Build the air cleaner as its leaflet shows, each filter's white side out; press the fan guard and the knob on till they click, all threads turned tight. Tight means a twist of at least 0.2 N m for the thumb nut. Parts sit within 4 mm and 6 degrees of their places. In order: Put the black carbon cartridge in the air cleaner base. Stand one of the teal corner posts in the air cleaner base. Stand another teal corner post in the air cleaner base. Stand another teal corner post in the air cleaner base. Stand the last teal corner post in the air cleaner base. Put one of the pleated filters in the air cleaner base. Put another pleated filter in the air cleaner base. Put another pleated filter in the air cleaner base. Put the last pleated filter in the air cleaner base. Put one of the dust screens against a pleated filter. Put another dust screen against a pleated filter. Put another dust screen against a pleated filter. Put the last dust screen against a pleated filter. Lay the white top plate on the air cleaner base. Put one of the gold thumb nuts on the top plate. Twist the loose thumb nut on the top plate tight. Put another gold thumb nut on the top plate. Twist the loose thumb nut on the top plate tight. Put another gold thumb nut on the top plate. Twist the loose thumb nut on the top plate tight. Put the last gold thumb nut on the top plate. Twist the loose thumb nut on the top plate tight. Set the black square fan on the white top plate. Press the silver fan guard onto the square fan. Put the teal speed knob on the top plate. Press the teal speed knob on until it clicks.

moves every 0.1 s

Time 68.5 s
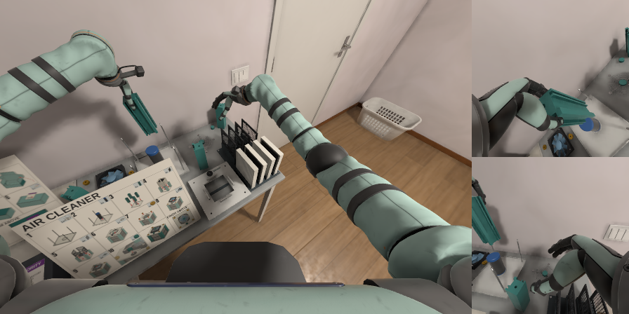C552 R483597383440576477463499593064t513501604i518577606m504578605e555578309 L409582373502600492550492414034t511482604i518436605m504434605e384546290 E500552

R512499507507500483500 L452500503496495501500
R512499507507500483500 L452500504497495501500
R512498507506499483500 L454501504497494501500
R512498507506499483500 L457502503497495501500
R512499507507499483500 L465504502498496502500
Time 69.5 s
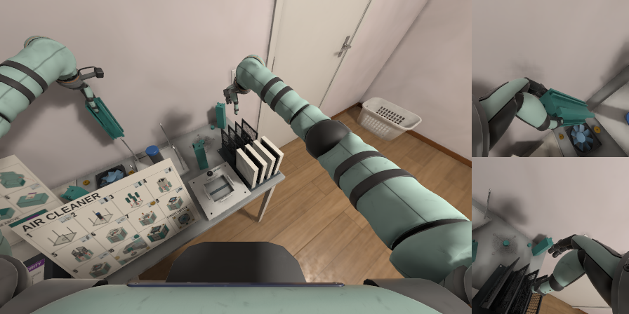C552 R496599393496600498460500592064t513501604i518577606m504578605e551564314 L374588376502598483561485422034t511482604i518436605m504434605e385548290 E500552

R504498500502500496500 L502500498
hold
hold
hold
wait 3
L501500499
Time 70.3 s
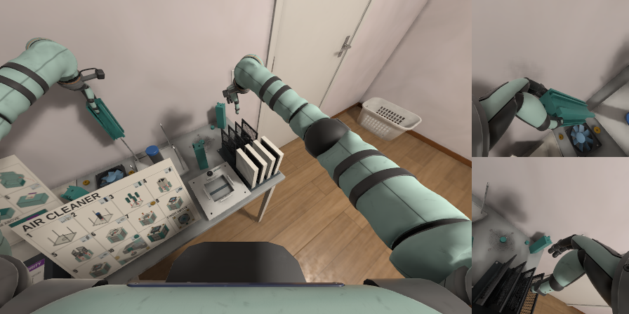C552 R497599394500600500460500592064t513501604i518577606m504578605e551564314 L374589376502599483561485422034t511482604i518436605m504434605e385549290 E500552

L501502499
L502504499
L502506500
L501507500
L501506499
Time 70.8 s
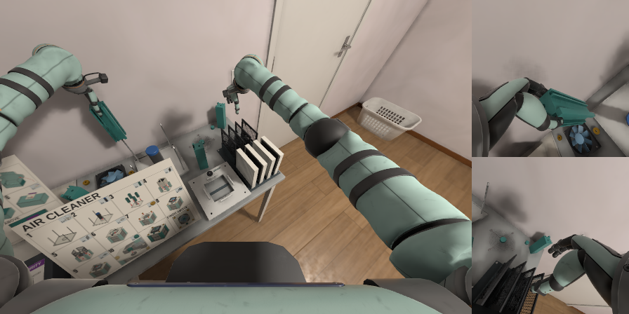C552 R497599394500600500460500592064t513501604i518577606m504578605e551564314 L374592376502598483561485422034t511482604i518436605m504434605e385550291 E500552

L502505498
L502504498
L502502499
L501500499
hold
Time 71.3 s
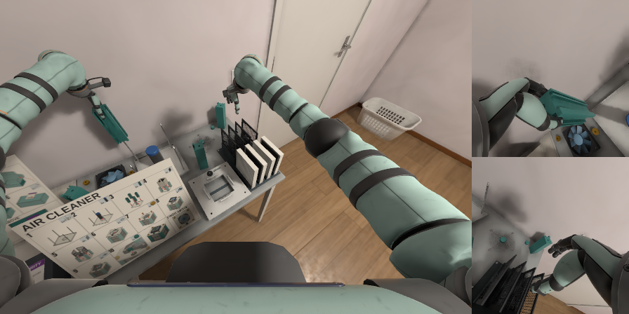C552 R497599394500600500460500592064t513501604i518577606m504578605e551564314 L374596377502599483561485422034t511482604i518436605m504434605e385552291 E500552

hold
hold
hold
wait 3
L502499498500499500500
L502500498
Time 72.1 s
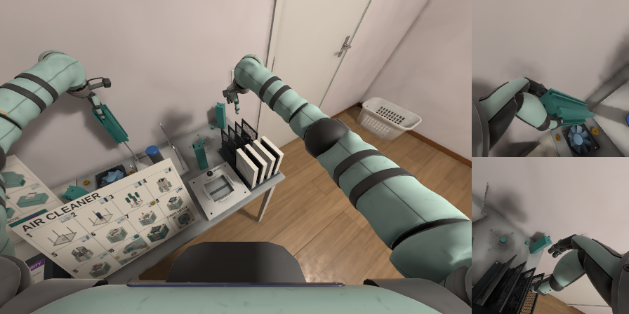C552 R497599394500600500460500592064t513501604i518577606m504578605e551564314 L374596377502598483561485423034t511482604i518436605m504434605e385552291 E500552

L502503498501498500500
L502505498501496501500
L502506497500496501500
L502506497500497500500
L501503498501497500500
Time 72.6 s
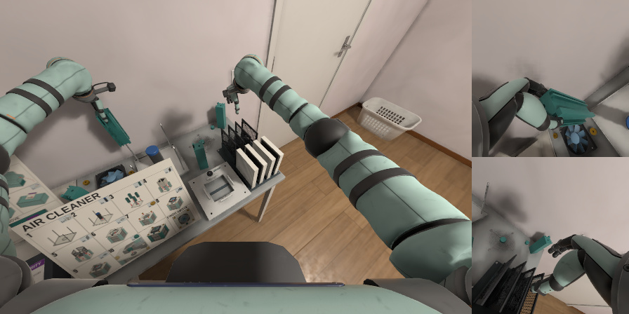C552 R497599394500600500460500592064t513501604i518577606m504578605e551564314 L374600376502599483566486426034t511482604i518436605m504434605e386554291 E500552

L501501498
hold
hold
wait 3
L501500499
L501502499
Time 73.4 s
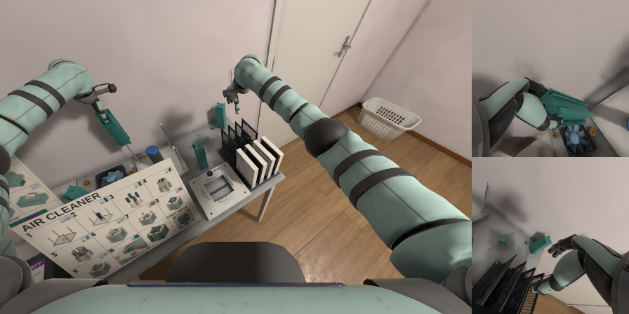C552 R497599394500600500460500592064t513501604i518577606m504578605e551564314 L374601376503599484567487427034t511482604i518436605m504434605e386554291 E500552

L502506498
L502510498
L501514499
L501519499500499499500
L502522498
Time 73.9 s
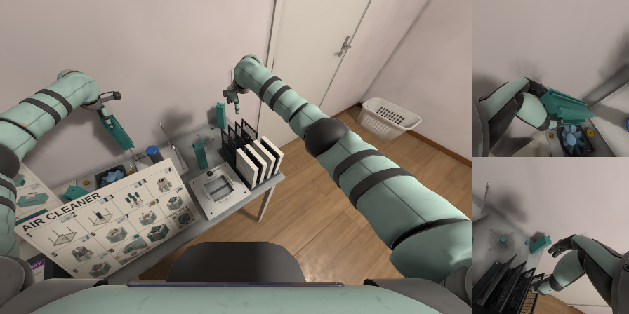C552 R497599394500600500460500592064t513501604i518577606m504578605e551564314 L374608376503599484567486427034t511482604i518436605m504434605e387558291 E500552

L502522498
L502523498
L501523498
L501524498500500499500
L502524498
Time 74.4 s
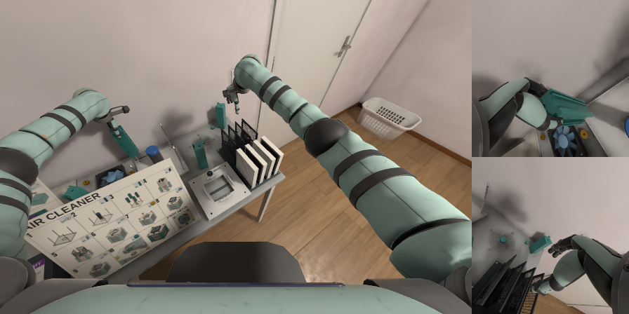C552 R497599394500600500460500592064t513501604i518577606m504578605e551564314 L374623376505599484567485427034t511482604i518436605m504434605e389564292 E500552

L502523499
L502523498
L502521498
L502517498
L501511498
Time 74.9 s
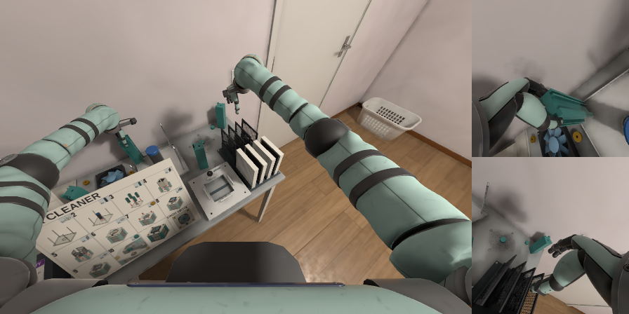C552 R497599394500600500460500592064t513501604i518577606m504578605e551564314 L374636376505599484567485427034t510482604i518436605m504434605e393571293 E500552

L500506499500500501500
L500502499
L501499498501500501500
L501498498501500501500
hold
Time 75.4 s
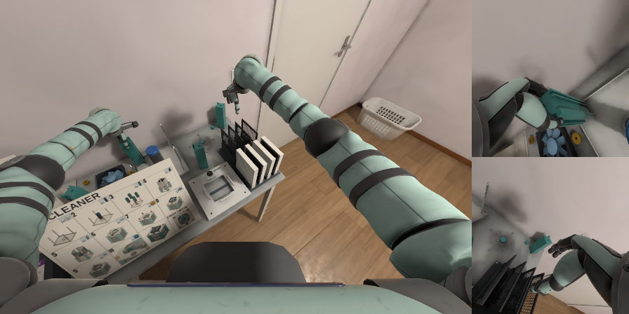C552 R497599394500600500460500592064t513501604i518577606m504578605e551564314 L374639376503599484567486427034t510482604i518436605m504434605e394572294 E500552

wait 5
Lt500490498i500505499m500505499
Lt499500500i500501500m500501500
Lt500501500i500499500m500499500
Lt500501500i500498500m500498500
Lt500501500i500497500m500497500
Lt500502500i500497500m500497500
Lt501511500i500492500m500492500
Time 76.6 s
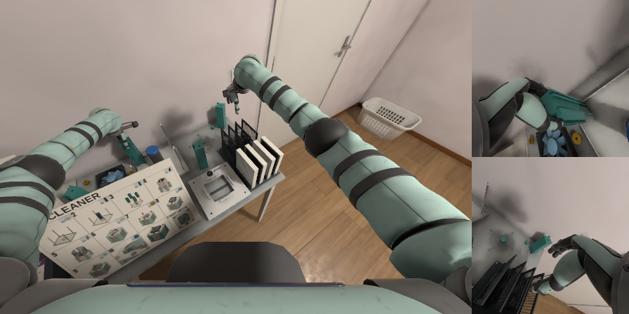C552 R497599394500600500460500592064t513501604i518577606m504578605e551564314 L374639376503599484567486427040t510485604i518433606m504431605e395572294 E500552

Lt502513500
Lt502508500m500497500
Lt502502500
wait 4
L501497498
hold
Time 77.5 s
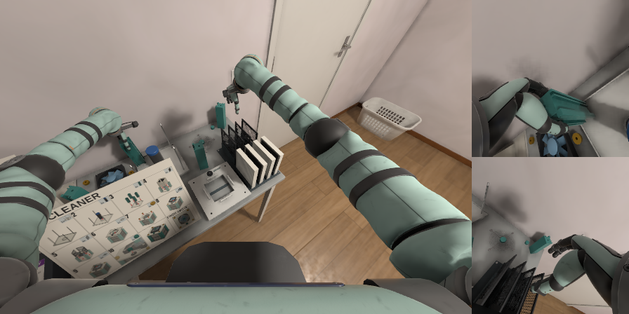C552 R497599394500600500460500592064t513501604i518577606m504578605e551564314 L373639376503599484567486427056t513495605i518426606m504426605e395572294 E500552

L502492498
L502484498
L501472498500501500500e492485499
L503459499
L508459498500504500500
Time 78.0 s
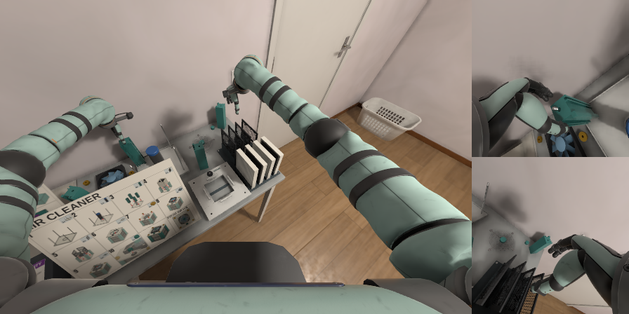C552 R497599394500600500460500592064t513501604i518577606m504578605e551564314 L374626376503599485566487426056t513495605i518426605m504426605e390566292 E500552

L516472497500509500500
L523484498501514500500
L527493498501517499500
L529497497501518499500
L530498497502519500500
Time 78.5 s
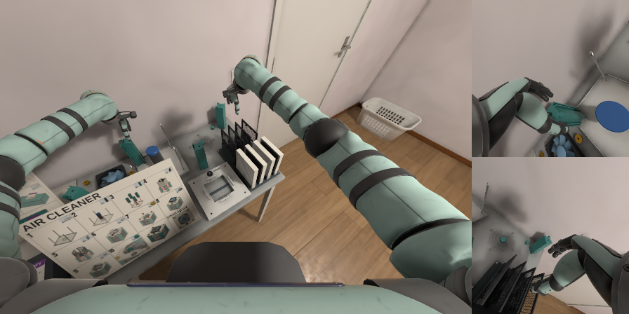C552 R497599394500600500460500592064t513501604i518577606m504578605e551564314 L387620376498599486542488410056t513495605i518426605m504426605e385563288 E500552

L530498497502519500500
L529498497501519499500
L529498498501518499500
L530498498501518499500
L530498497501519498500
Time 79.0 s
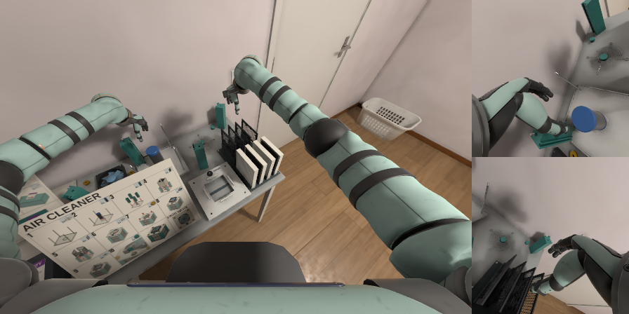C552 R497599394500600500460500592064t513501604i518577606m504578605e551564314 L403620375495599490507491401056t513495605i518426605m504426605e384565286 E500552

L529498497502519498500
L529498497502518499500
L529498498501518499500
L529498498501519498500
L529498497501519498500
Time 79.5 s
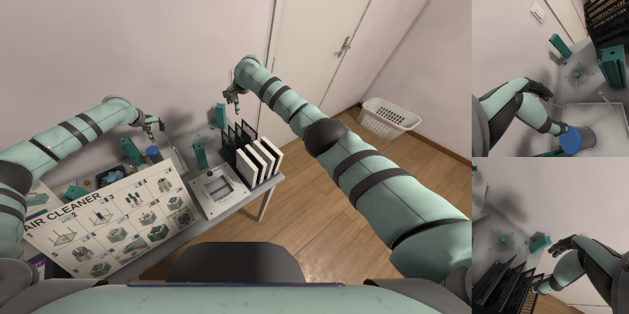C552 R497599394500600500460500592064t513501604i518577606m504578605e551564314 L419620375494600495471494404056t513495605i518426605m504426605e385567287 E500552

L529498497501518499500
L529498498501518499500
L529498498501519498500
L529498497501519498500
L529498497500518498500
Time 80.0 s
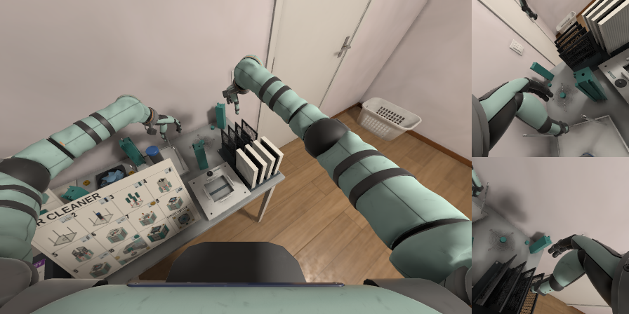C552 R497599394500600500460500592064t513501604i518577606m504578605e551564314 L433620374496600498442496418056t513495605i518426605m504426605e390570290 E500552

L529499497500518498500
L529498498500518498500
L529498498500518499500
L529498497501518499500
L529498497501519498500
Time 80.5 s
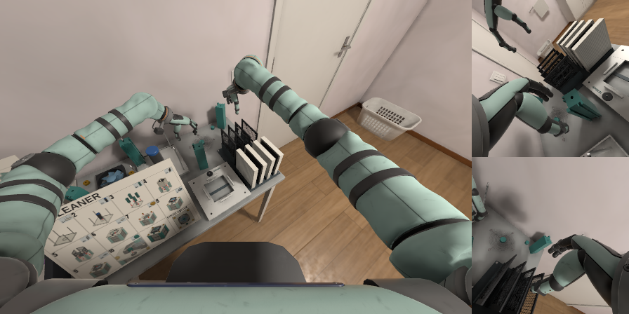C552 R497599394500600500460500592064t513501604i518577606m504578605e550564314 L450620373498600500415499447056t513495605i518426605m504426605e398573296 E500552

L526503498500517498500
L521512498500513499500
L514518498500508500500
L507519498500504500500
L502513498
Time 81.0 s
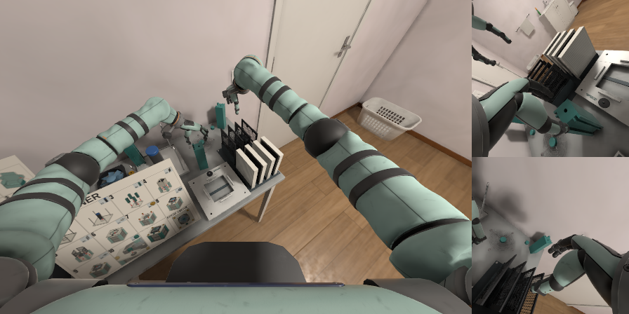C552 R497599394500600500460500592064t513501604i518577606m504578605e550564314 L458629373500600499407500463056t513495605i518426605m504426605e407577300 E500552

L500505498
hold
hold
L501498499
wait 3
L501501499
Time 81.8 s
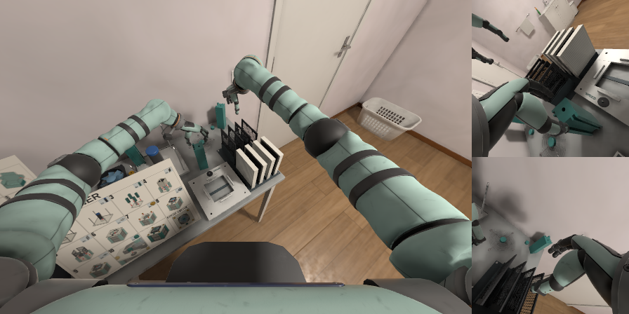C552 R497599394500600500460500592064t513501604i518577606m504578605e550564314 L458630373500600500407500463056t513495605i518426605m504426605e408578300 E500552

L500505499
L500511499
L501516499
L501517499
L500516498
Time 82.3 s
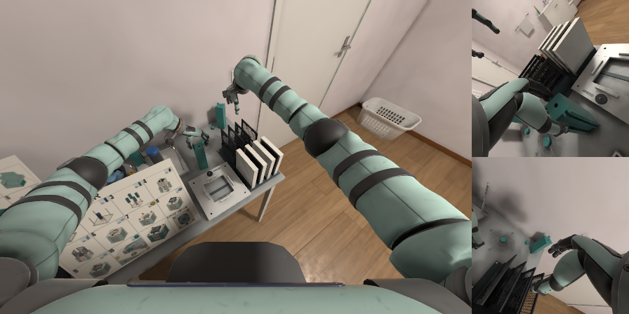C552 R497599394500600500460500592064t513501604i518577606m504578605e550564314 L457636374500600500407500463056t513495605i518426605m504426605e410582300 E500552

L501511498
L501506499
hold
hold
L501498498
hold
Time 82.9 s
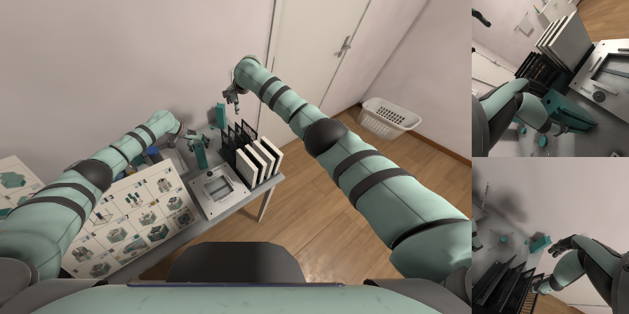C552 R497599394500600500460500592064t513501604i518577606m504578605e550564314 L457641373500600500407500463056t513495605i518426605m504426605e412583299 E500552

Lt500497500i500502500m500503500
Lt500495500i500504500m500505500
Li500504500
Lt500496500i500504500m500505500
Lt500496500i500505500m499505500
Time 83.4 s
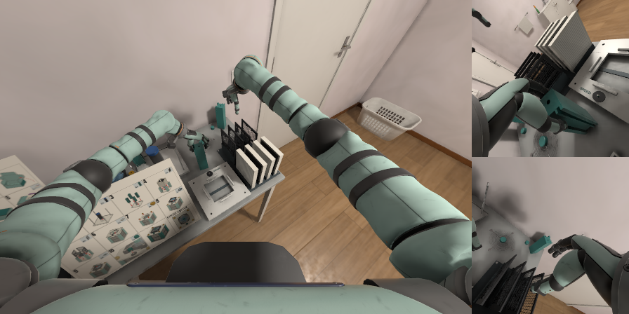C552 R497599394500600500460500592064t513501604i518577606m504578605e550564314 L457641373500600500407500463046t513490605i518431605m504432605e412583299 E500552

Lt500496500i500505500m499505500
Lt500496500i500505500m500505500
Lt500496500i500505500m500505500
Lt500496500i500505500m500505500
Lt500501500i500506500m500499500
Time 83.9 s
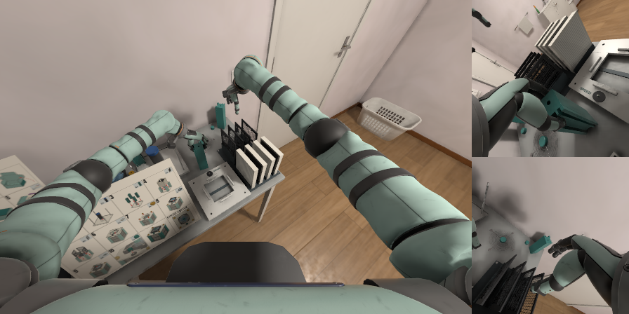C552 R497599394500600500460500592064t513501604i518577606m504578605e550564314 L457641373500600500407500463035t513486605i518438606m503438605e412583299 E500552

Lt500494499i500504499m500501500
Lt501482496i500510497m500505498
Lt502471491i499516495m500509497
Lt503470491i499518495m500509497
Li499519494m501510497
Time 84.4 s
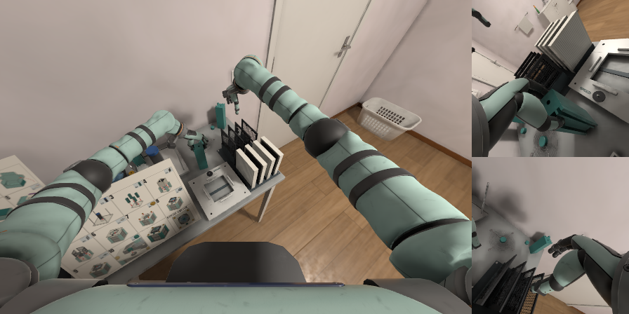C552 R497599394500600500460500592064t513501604i518577606m504578605e550564314 L457641373500600500407500463032t513484604i518439605m503439605e412583299 E500552

Lt503471491i499520494m501511497
hold
Lm500510497
hold
Lt504470490
Li500516495
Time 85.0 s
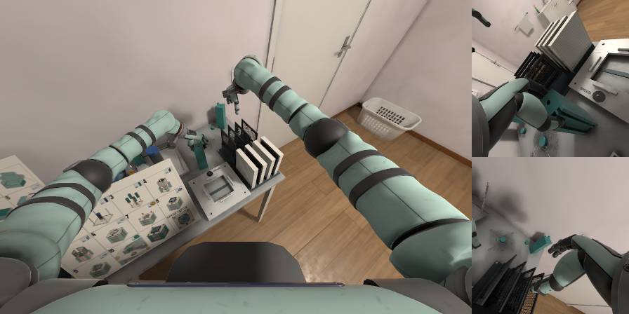C552 R497599394500600500460500592064t513501604i518577606m504578605e550564314 L457641373500600500407500463032t513484604i517439605m503439605e412583299 E500552

hold
hold
Lt501471490
hold
hold
